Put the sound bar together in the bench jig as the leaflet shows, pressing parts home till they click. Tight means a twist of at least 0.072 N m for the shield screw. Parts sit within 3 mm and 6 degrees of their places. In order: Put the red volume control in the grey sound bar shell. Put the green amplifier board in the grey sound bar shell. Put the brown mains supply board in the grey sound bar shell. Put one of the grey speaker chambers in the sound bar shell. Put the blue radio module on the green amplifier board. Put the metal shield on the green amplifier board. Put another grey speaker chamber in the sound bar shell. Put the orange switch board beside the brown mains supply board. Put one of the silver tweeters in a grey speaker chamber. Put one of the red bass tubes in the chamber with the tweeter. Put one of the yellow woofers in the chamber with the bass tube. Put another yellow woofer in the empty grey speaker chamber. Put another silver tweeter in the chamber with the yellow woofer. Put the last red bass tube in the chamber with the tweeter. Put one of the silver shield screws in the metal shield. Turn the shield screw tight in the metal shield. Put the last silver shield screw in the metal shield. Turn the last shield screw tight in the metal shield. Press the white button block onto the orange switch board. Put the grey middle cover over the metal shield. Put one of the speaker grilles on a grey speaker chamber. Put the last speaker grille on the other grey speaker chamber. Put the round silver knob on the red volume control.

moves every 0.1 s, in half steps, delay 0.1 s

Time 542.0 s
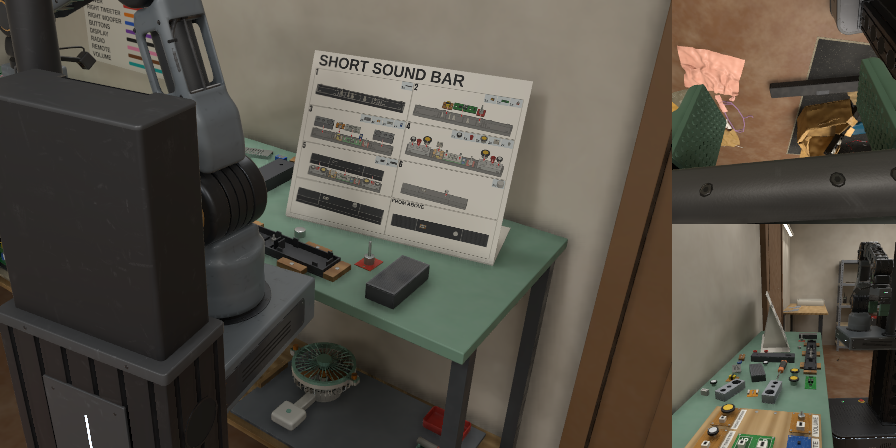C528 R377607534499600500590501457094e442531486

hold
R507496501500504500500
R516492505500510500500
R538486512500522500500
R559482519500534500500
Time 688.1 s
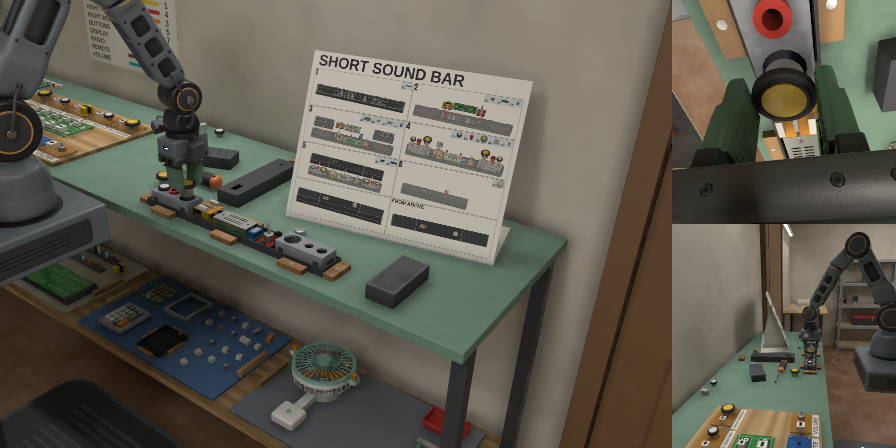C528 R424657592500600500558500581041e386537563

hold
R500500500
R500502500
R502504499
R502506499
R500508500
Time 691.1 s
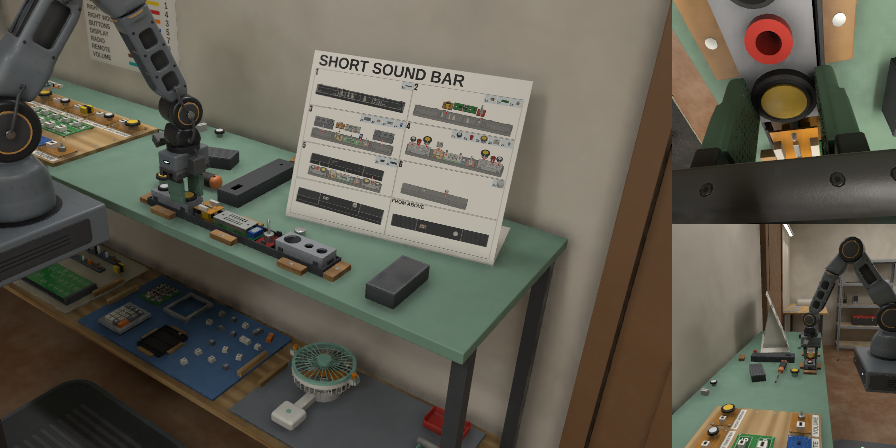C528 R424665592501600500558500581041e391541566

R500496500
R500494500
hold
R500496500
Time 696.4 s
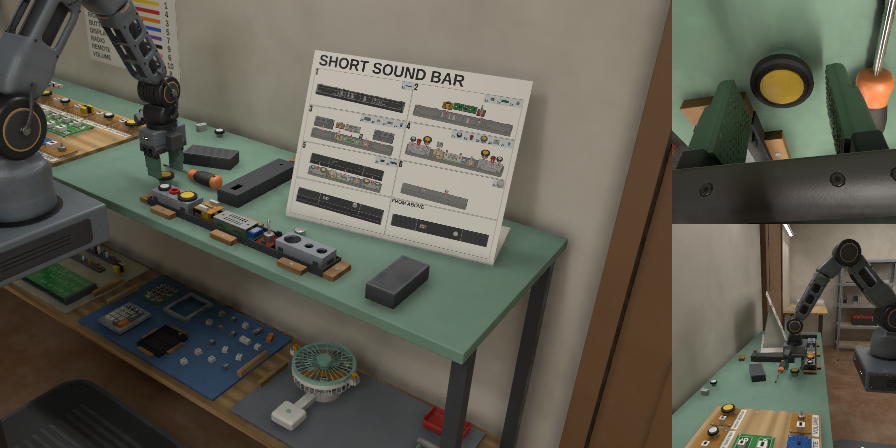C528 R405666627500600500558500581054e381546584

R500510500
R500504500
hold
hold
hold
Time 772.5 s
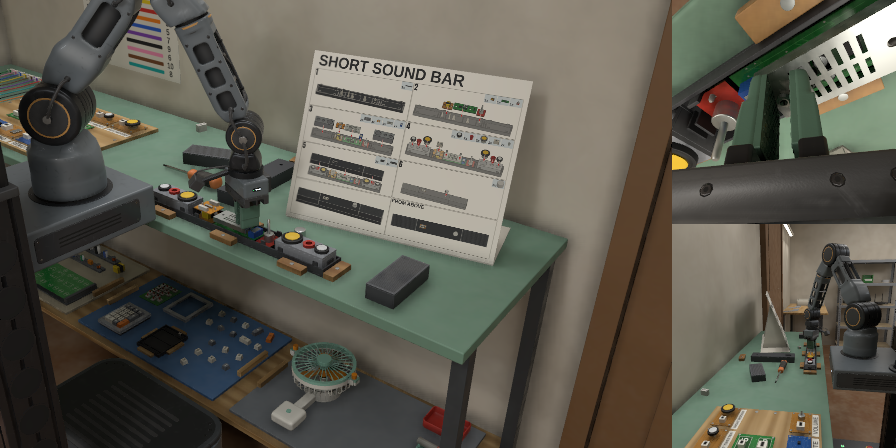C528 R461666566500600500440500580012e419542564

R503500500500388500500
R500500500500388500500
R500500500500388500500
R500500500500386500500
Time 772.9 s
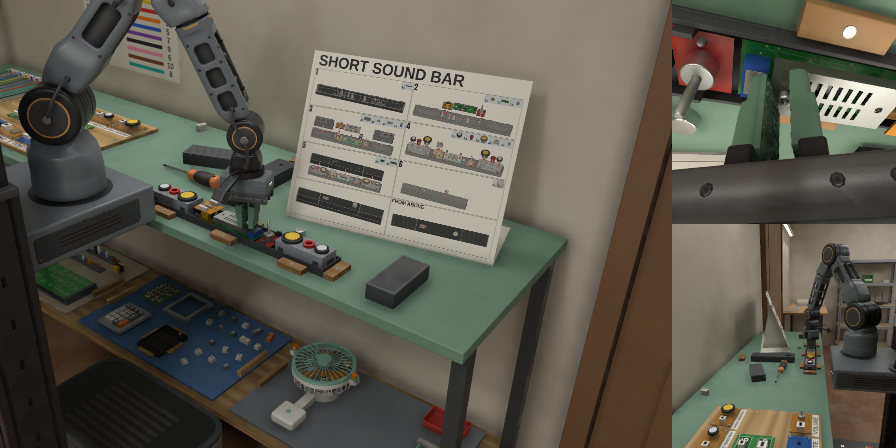C528 R461666566500600500401500511012e419542564

R500500500500386500500
R500500500500386500500
R500500500500388500500
R500500500500388500500
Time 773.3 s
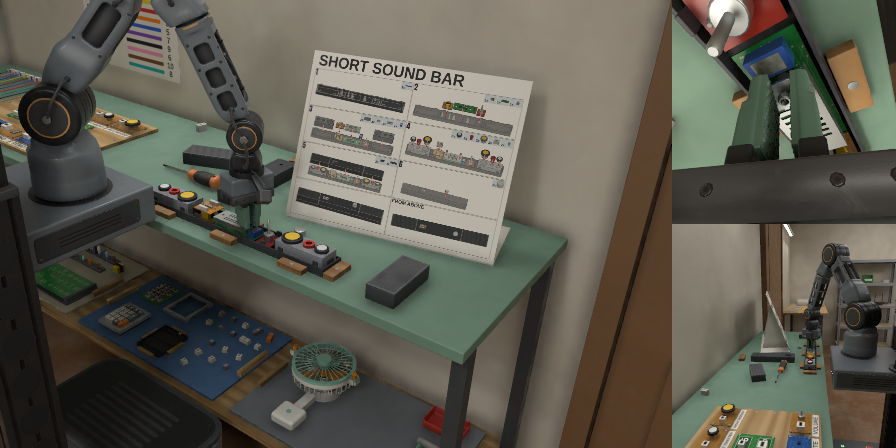C528 R461666566501600500419501441012e419542564

R500500500500386500500
R500500500500386500500
R500500500500388500500
R500500500500388500500
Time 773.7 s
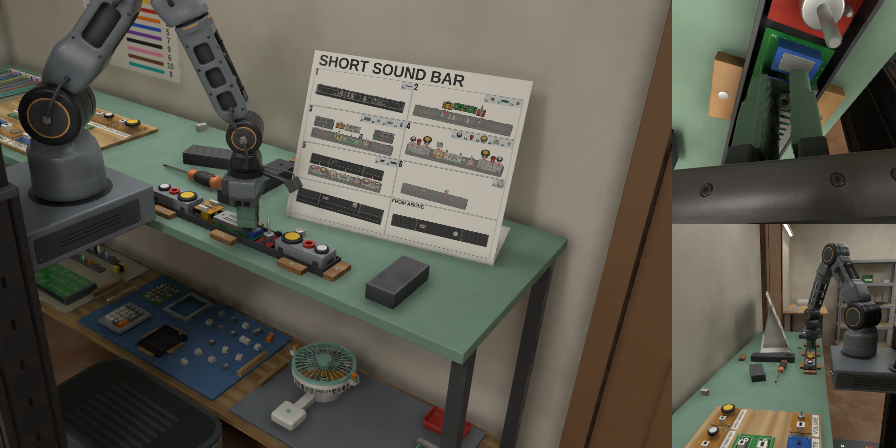C528 R461666566501600500501500400012e419542564

R500500500500388500500
R500500500500386500500
R500500500500386500500
R500500500500388500500
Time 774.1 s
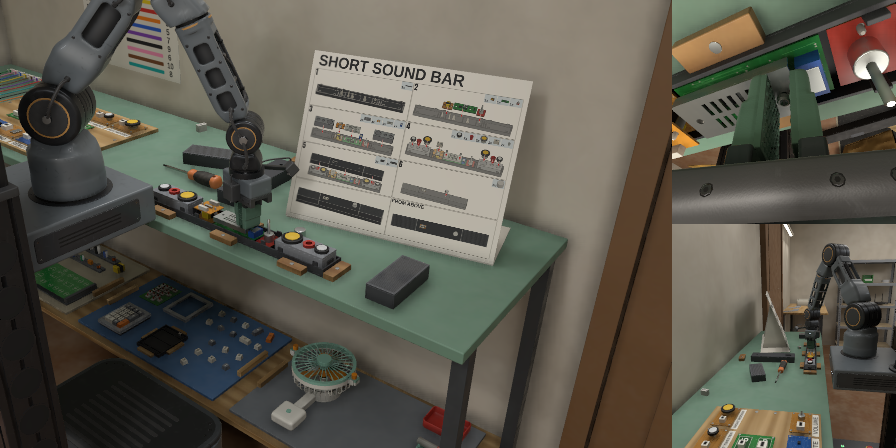C528 R461666566501600501575500434012e419542564

R500500500500388500500
R500500500499386498500
R500500500499386498500
R500500500500388500500
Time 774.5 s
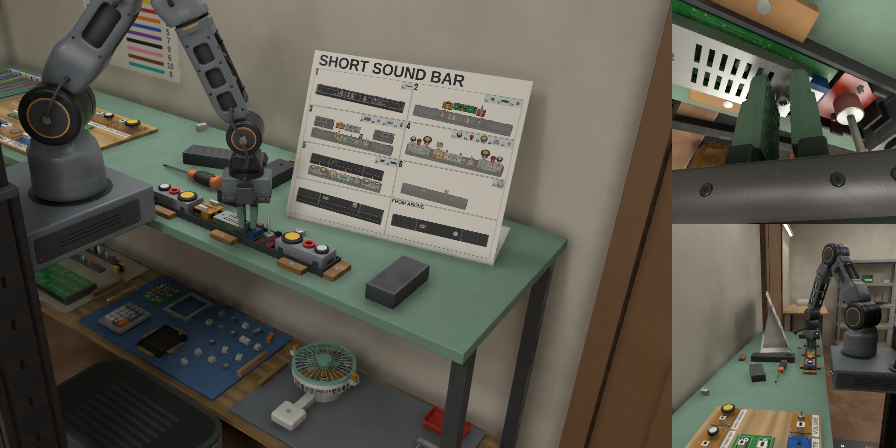C528 R461666566501600501600499500012e419542564

R500500500500388500500
R499500498500386500500
R500500500500390500500
R500500500500412500500
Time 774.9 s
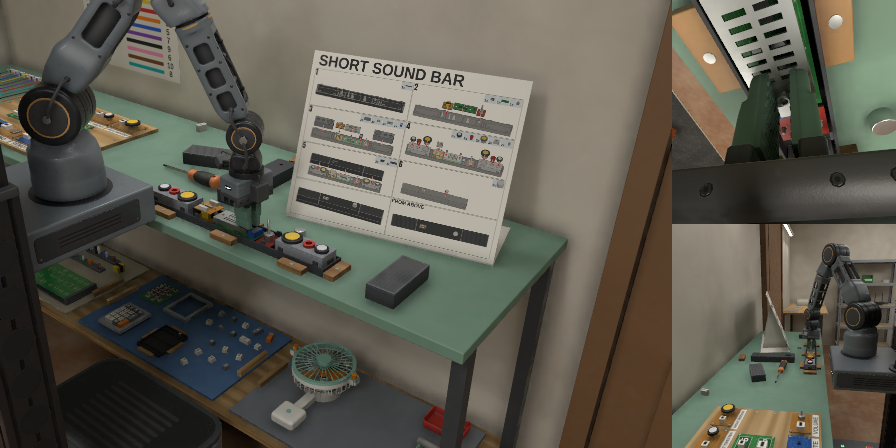C528 R461666566500600501558499581012e419542564

R500500500500438500497
R500500500500468500497
hold
R500500500500498500497
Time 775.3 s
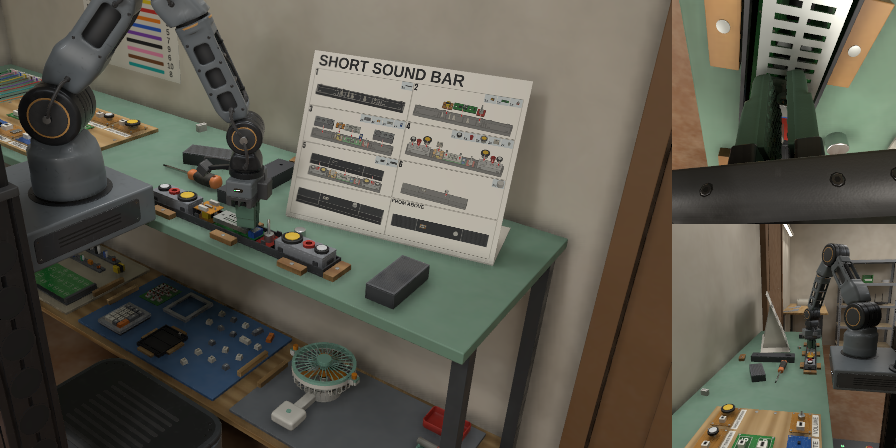C528 R461666566500600500524499597009e419542564

hold
hold
R500500500500506500500
R500500500500526500500
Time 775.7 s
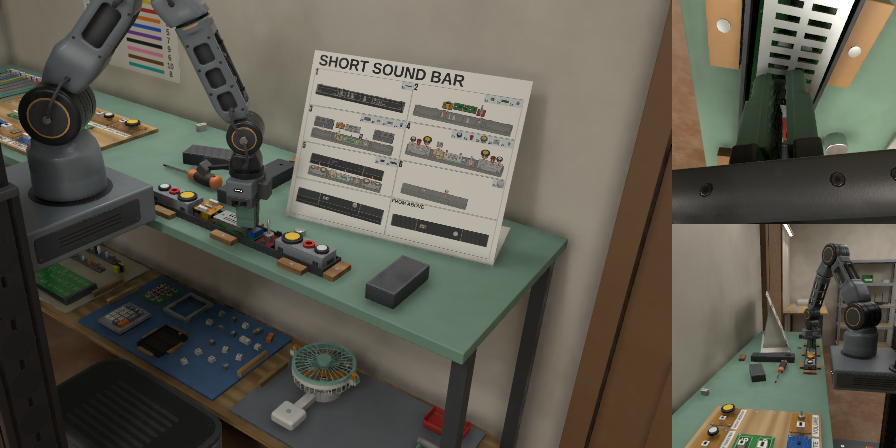C528 R461666566500600500523499597008e419542564

R500500500500550500500
R500500500500580500500
R500500500500606500500
R500500500500616500500
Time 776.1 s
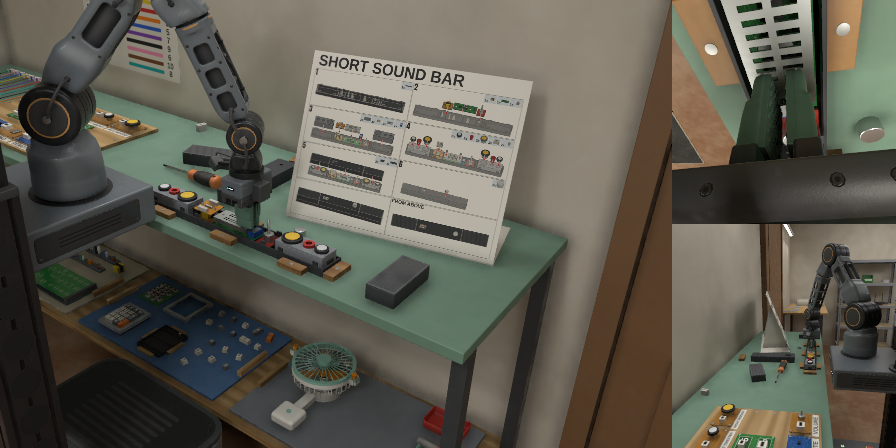C528 R461666566500600501564499577008e419542564

R500500500500620500500
R500500500500620500500
R500500500500620500500
R500500500500618500500
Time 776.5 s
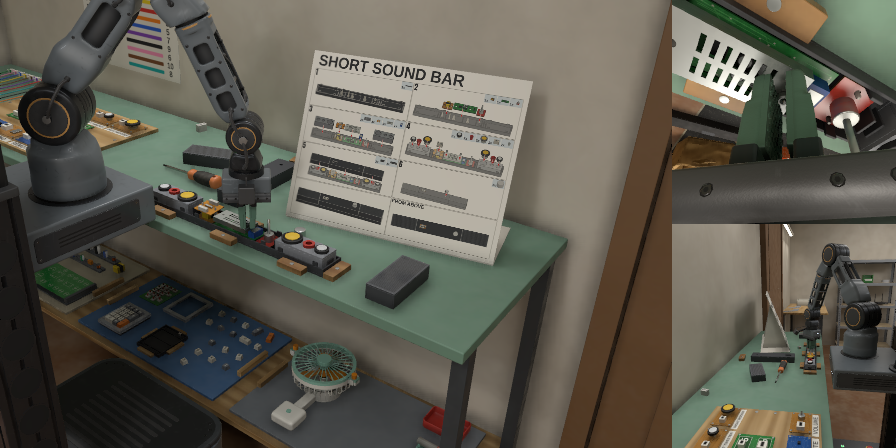C528 R461666566501600500600499500008e419542564

R501500502500618500500
R501500502500620500500
R501500502500620500500
R500500500500620500500
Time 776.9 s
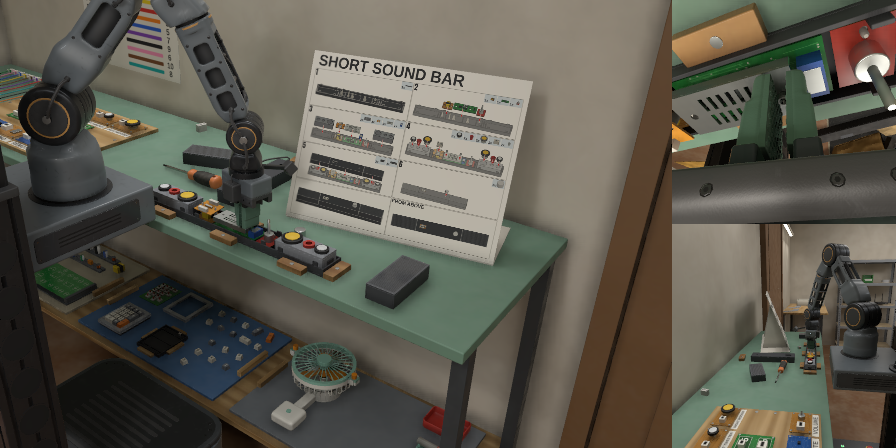C528 R461666566501600500572500430008e419542564

R500500500500620500500
R500500500500620500500
R500500500500620500500
R500500500500618500500
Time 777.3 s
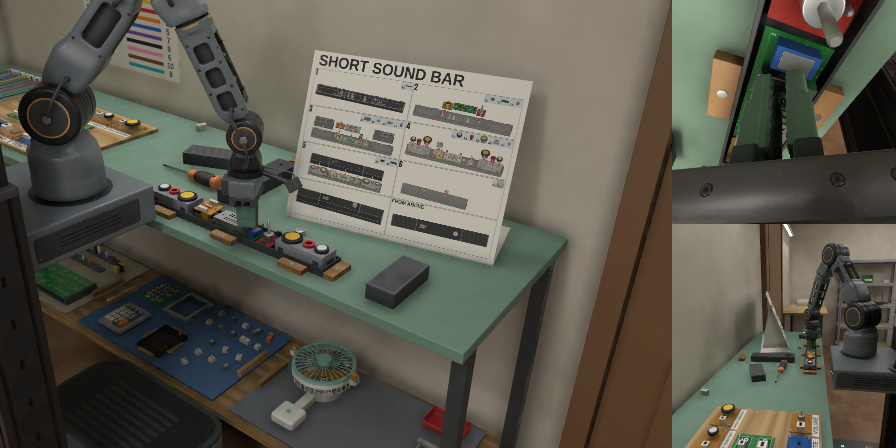C528 R461666566500600500480500402008e419542564

R500500500500618500500
R500500500500618500500
R500500500500620500500
R500500500500620500500
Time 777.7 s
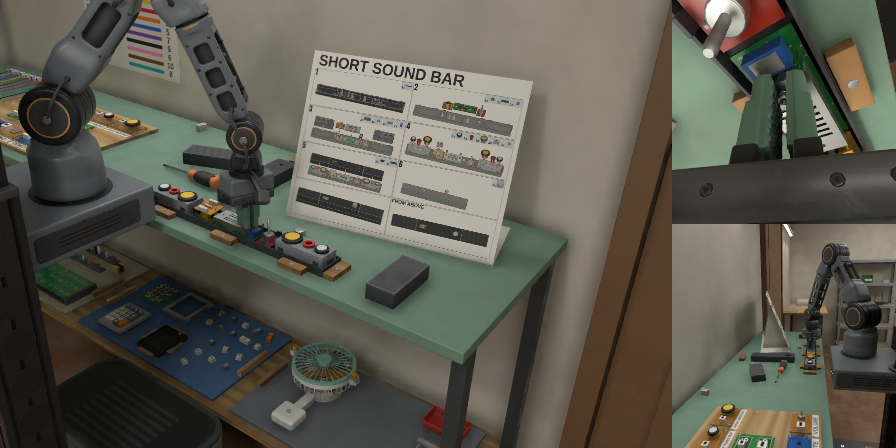C528 R461666566500600500418501443008e419542564

R500500500500620500500
R500500500500620500500
R500500500500618500500
R500500500500618500500
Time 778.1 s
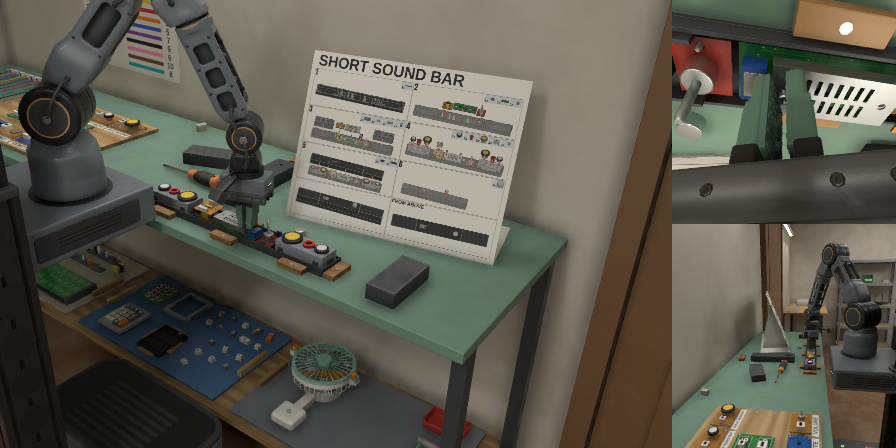C528 R461666566500600500407500538008e419542564

R500500500500616500500
R500500500500596500500
R500500500500568500504
R500500500500536500500
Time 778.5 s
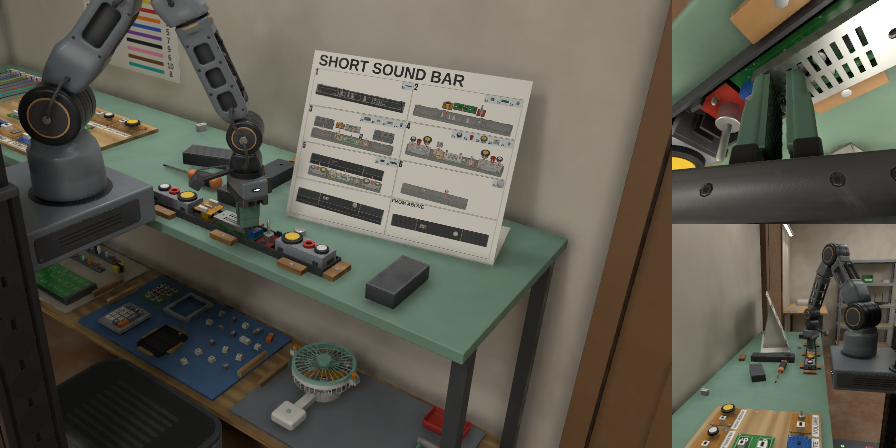C528 R461666566500600500459500591008e419542564

hold
R500500500500502500500
hold
hold
R500500500500476500500
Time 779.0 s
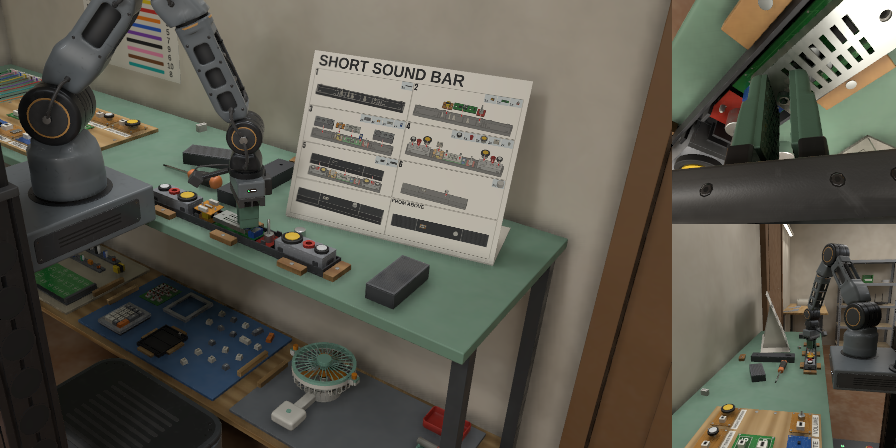C528 R461666566500600500469500595012e419542564

R500500500500448500500
R500500500500416500500
R500500500500394500500
R500500500500384500500
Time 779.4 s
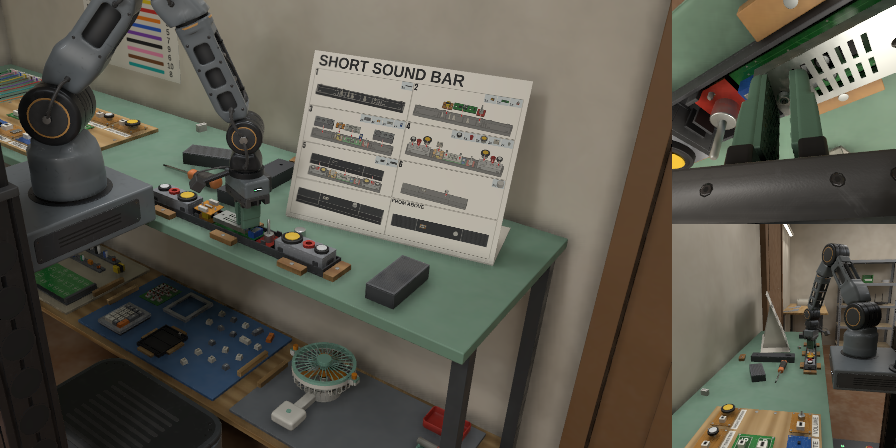C528 R461666566500600500437500578012e419542564

R500500500500382500500
R500500500500380500500
R500500500500380500500
R500500500500382500500
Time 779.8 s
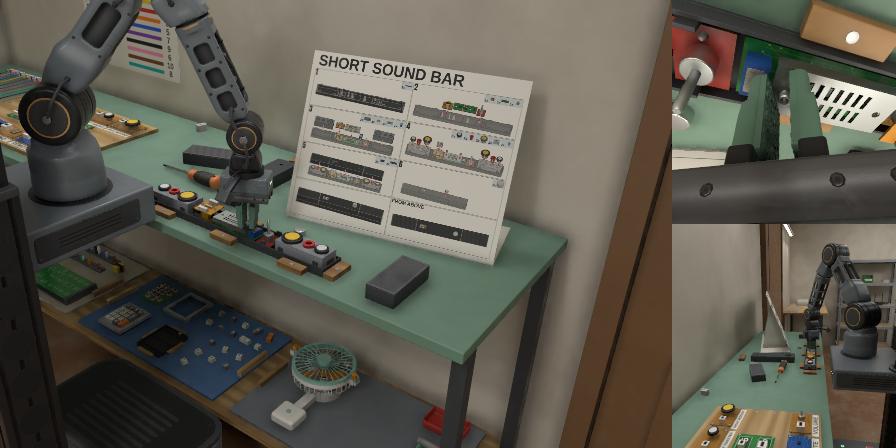C528 R461666566501600500401501513012e419542564

R500500500500382500500
R500500500500380500500
R500500500500380500500
R500500500500382500500
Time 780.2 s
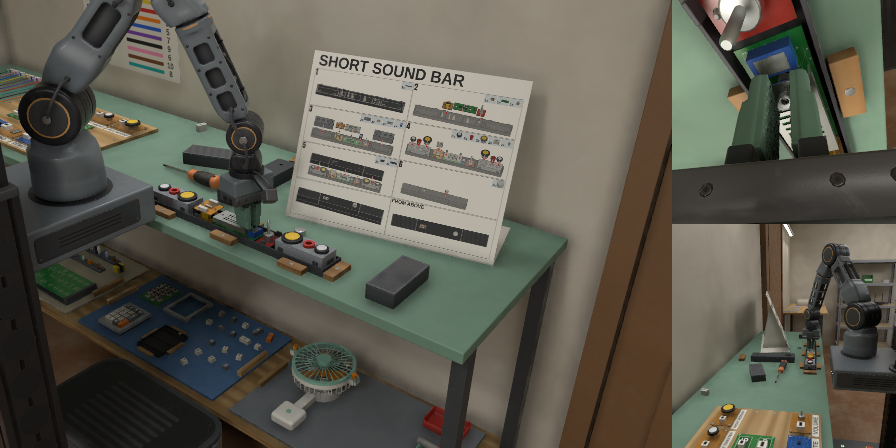C528 R461666566501600500435501424012e419542564

R500500500500382500500
R500500500500380500500
R500500500500380500500
R500500500500382500500
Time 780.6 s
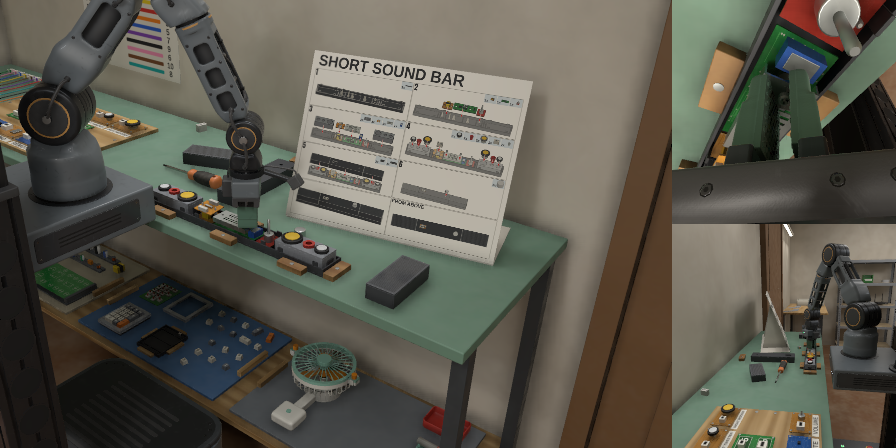C528 R461666566501600501517500401012e419542564

R500500500500382500500
R500500500500380500500
R500500500499380498500
R500500500499382498500
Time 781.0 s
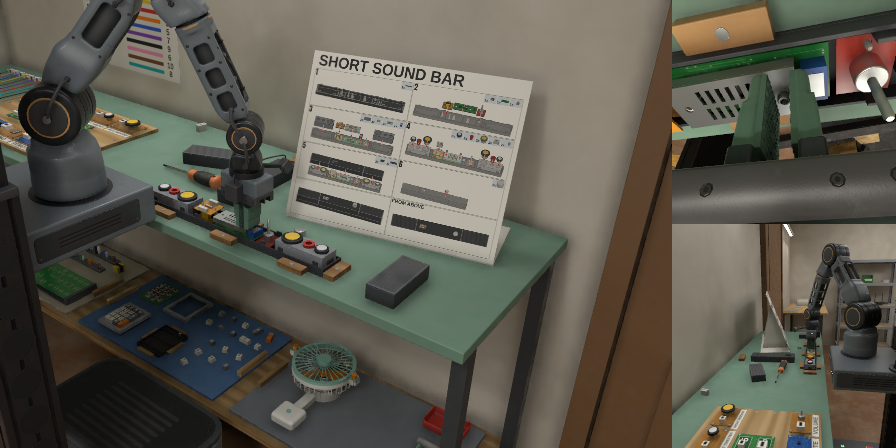C528 R461666566500600501587500451012e419542564

R500500500500382500500
R500500500500380500500
R500500500500382500500
R500500500500382500500
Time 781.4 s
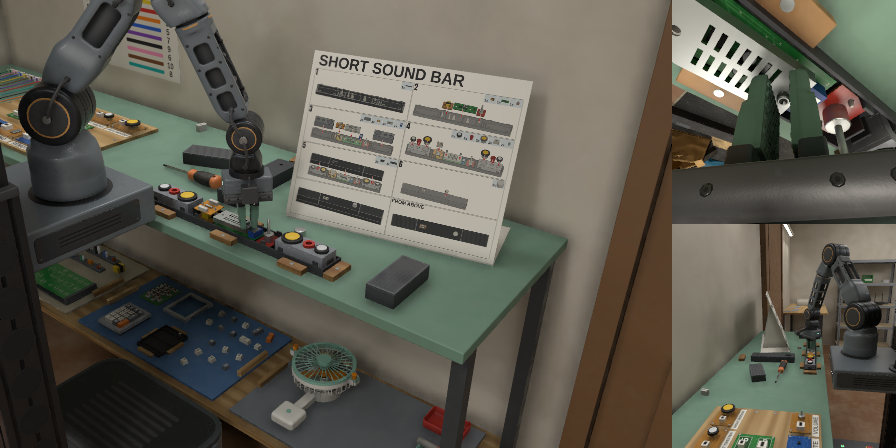C528 R461666566501600500597499525012e419542564

R500500500500384500500
R500500500500406500500
R500500500500432500497
R500500500500464500500
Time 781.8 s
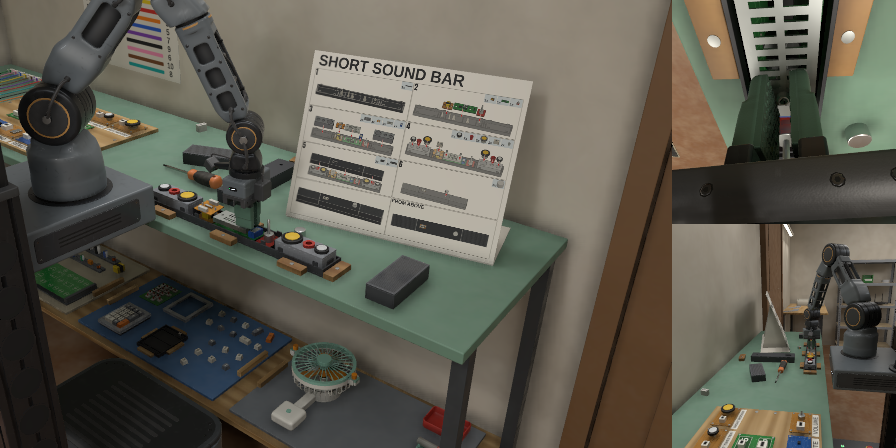C528 R461666566500600500539500592012e419542564

R500500500500488500500
hold
R500500500500500500497
hold
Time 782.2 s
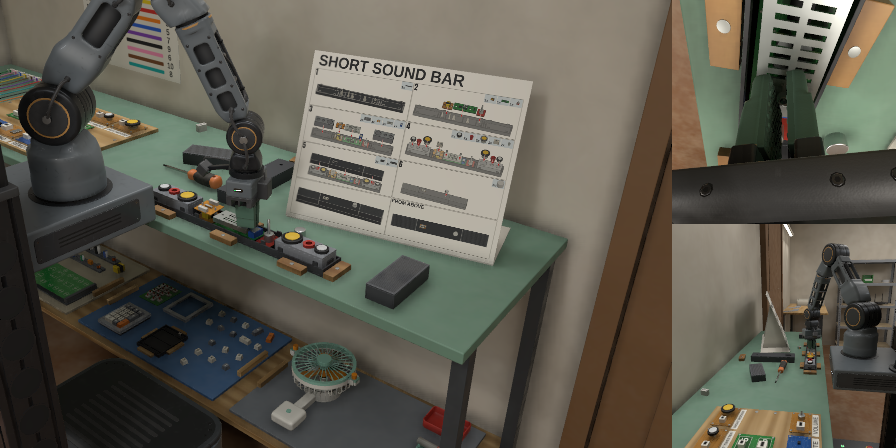C528 R461666566500600500523500597009e419542564

R500500500500504500500
R500500500500524500500
R500500500500550500500
R500500500500582500500
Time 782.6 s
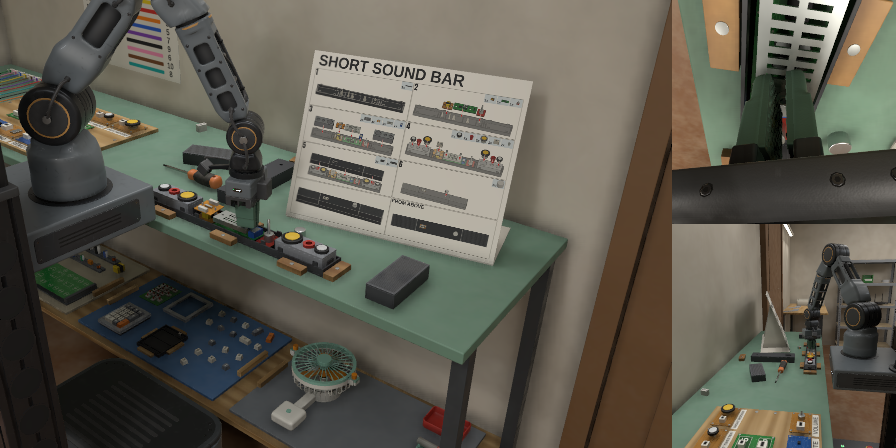C528 R461666566500600500530500595008e419542564

R500500500500606500500
R500500500500616500500
R500500500500618500500
R500500500500620500500
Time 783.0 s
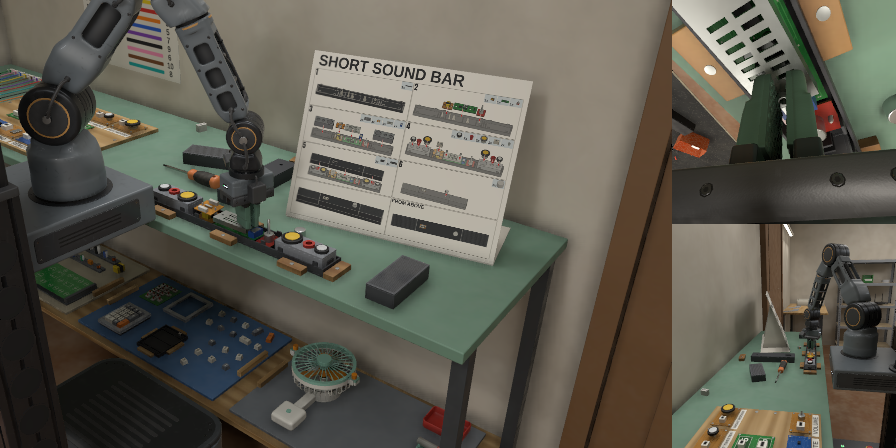C528 R461666566500600500585499553008e419542564

R500500500500620500500
R500500500500620500500
R500500500500620500500
R500500500500618500500
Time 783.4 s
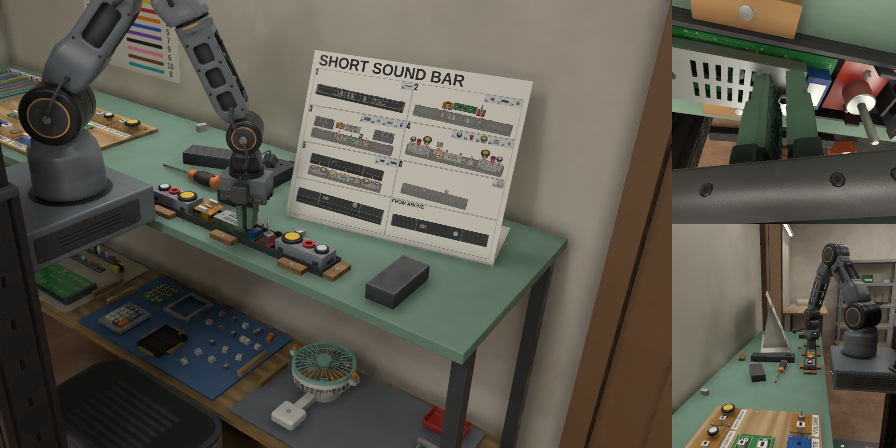C528 R461666566501600500598500478008e419542564

R500500500500618500500
R500500500500620500500
R500500500500620500500
R500500500500620500500
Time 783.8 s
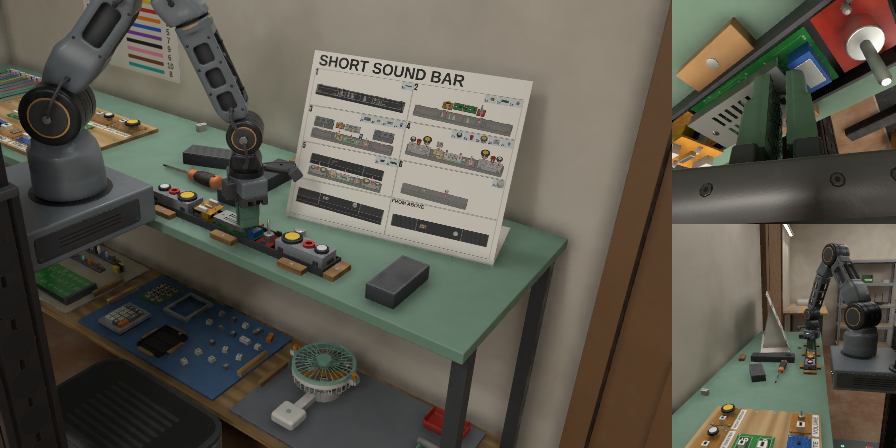C528 R461666566500600500545500411008e419542564

R500500500500620500500
R500500500500620500500
R500500500500618500500
R500500500500618500500
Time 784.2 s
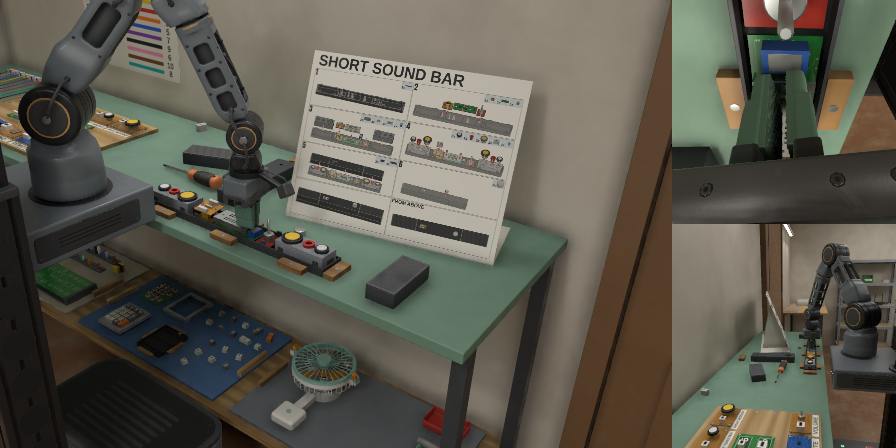C528 R461666566500600500450500414008e419542564

R500500500500620500500
R500500500500620500500
R500500500500618500500
R500500500500620500500
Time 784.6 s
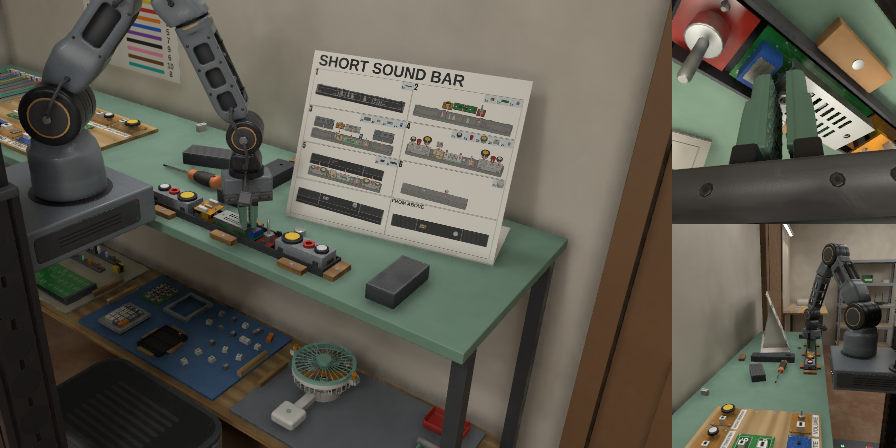C528 R461666566500600500401501484008e419542564

R500500500500620500500
R500500500500620500500
R500500500500614500500
R500500500500594500500
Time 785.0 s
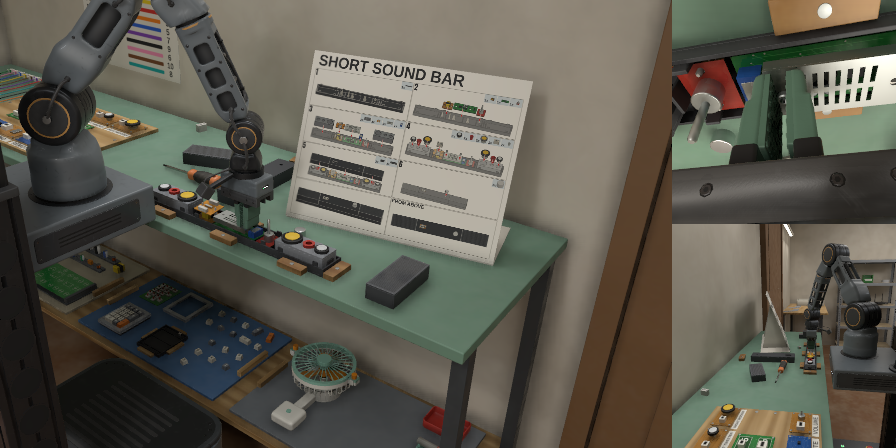C528 R461666566501600500425500566008e419542564

R500500500500568500504
R500500500500538500500
hold
hold
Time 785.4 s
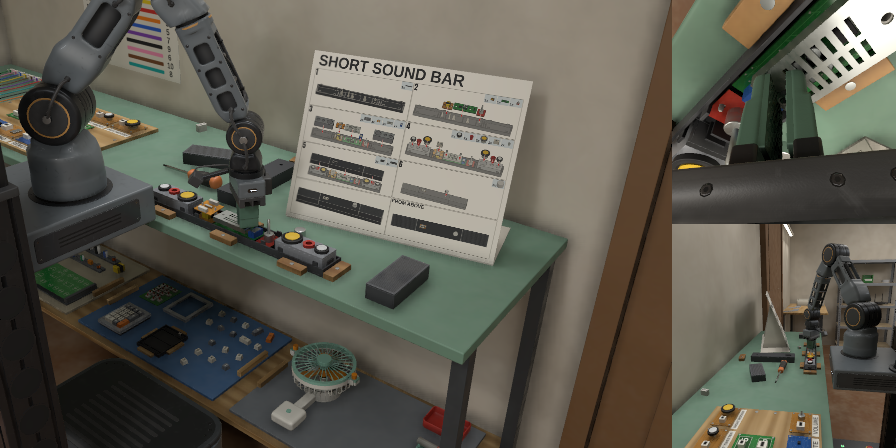C528 R461666566501600500468500595008e419542564

hold
hold
hold
hold
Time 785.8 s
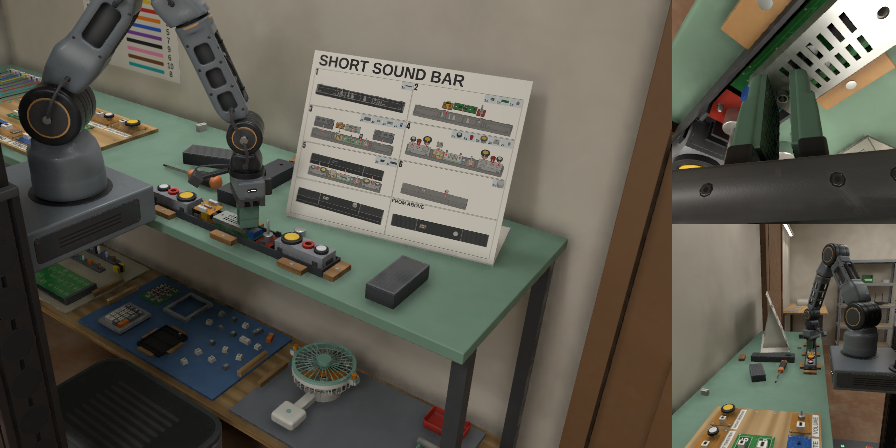C528 R461666566500600500468500595012e419542564

R500500500500476500500
R500500500500448500500
R500500500500416500500
R500500500500394500500
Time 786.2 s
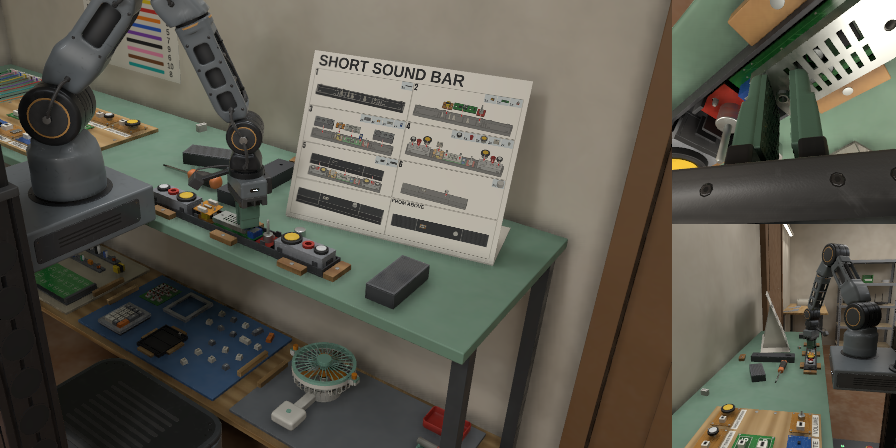C528 R461666566500600500457500590012e419542564

R500500500500384500500
R500500500500382500500
R500500500500380500500
R500500500500380500500
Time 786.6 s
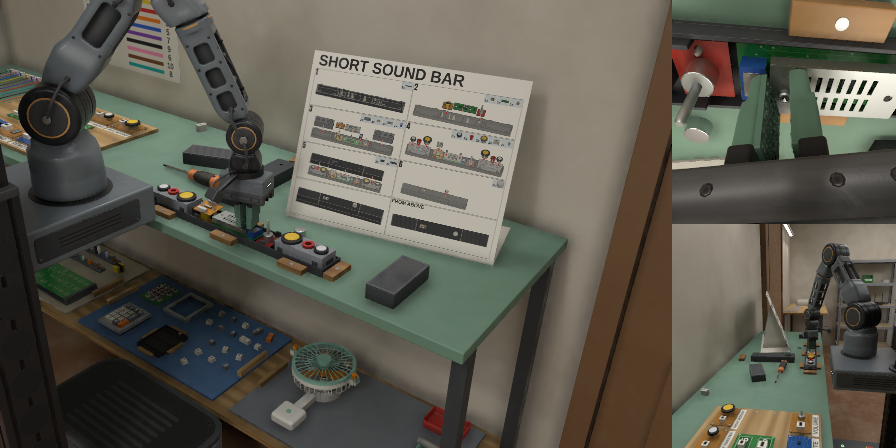C528 R461666566501600500403501524012e419542564

R500500500500382500500
R500500500500382500500
R500500500500380500500
R502500499500380500500
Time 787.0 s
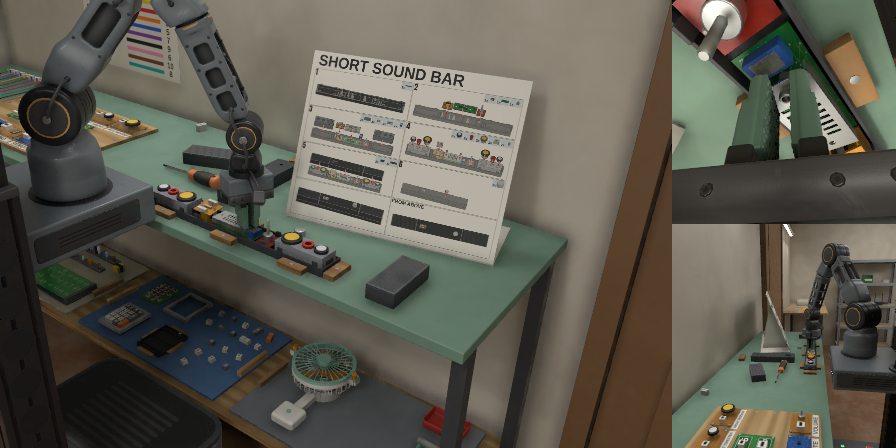C528 R461666566501600500420501441012e419542564

R502500499500380500500
R500500500500382500500
R498500501500382500500
R500500500500380500500
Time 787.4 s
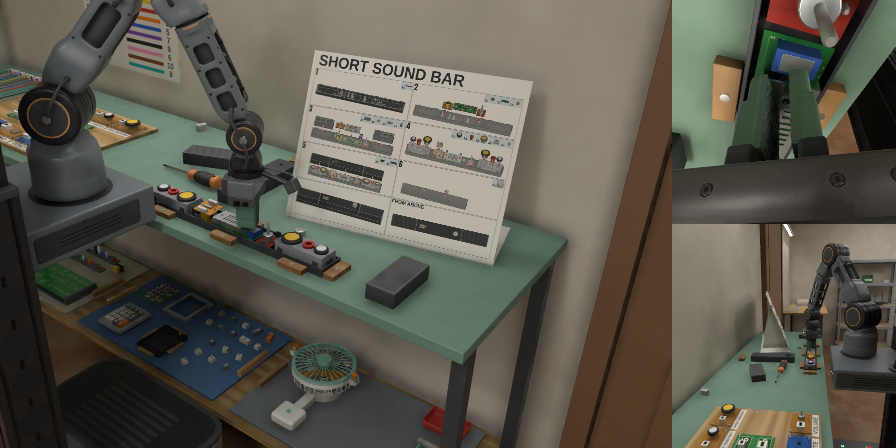C528 R461666566501600500484500401012e419542564

R500500500500380500500
R500500500500382500500
R500500500500382500500
R500500500500380500500
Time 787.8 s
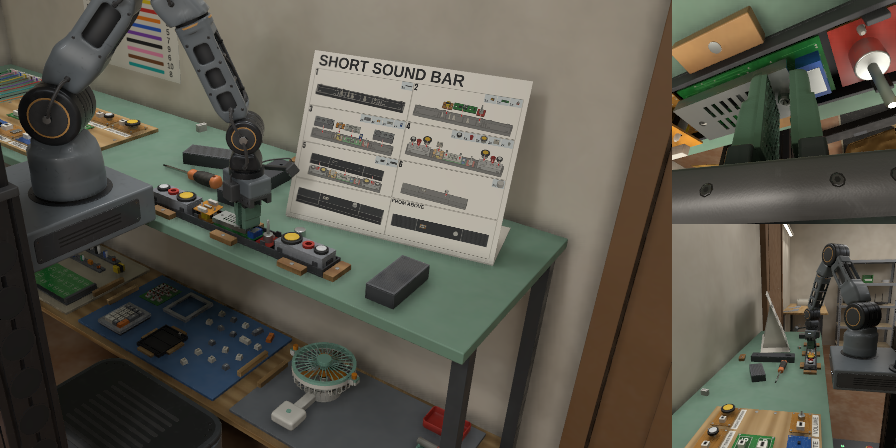C528 R461666566500600501574500433012e419542564

R500500500499380498500
R500500500499382498500
R500500500500380500500
R500500500500380500500
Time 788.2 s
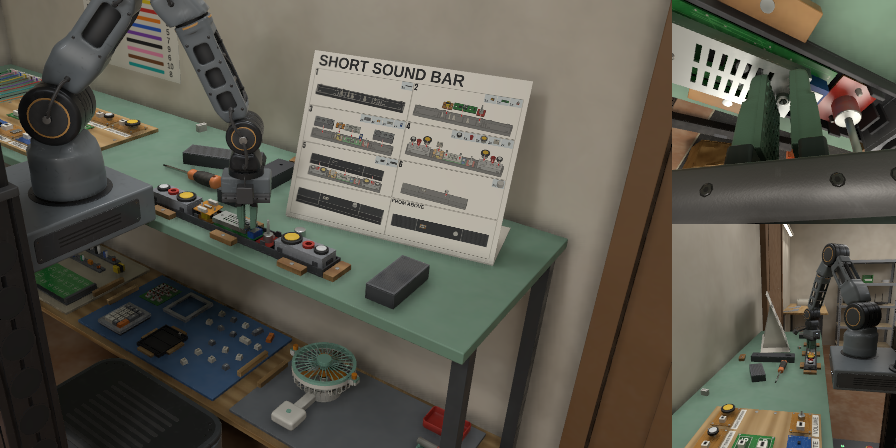C528 R461666566501600500599499514012e419542564

R500500500500382500500
R500500500500386500500
R500500500500406500500
R500500500500432500497
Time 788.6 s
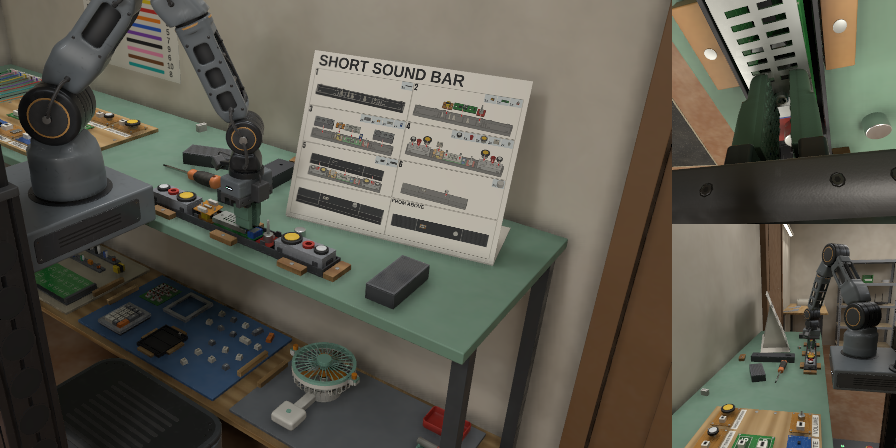C528 R461666566500600500553500585012e419542564

R500500500500464500500
R500500500500488500500
hold
R500500500500500500497
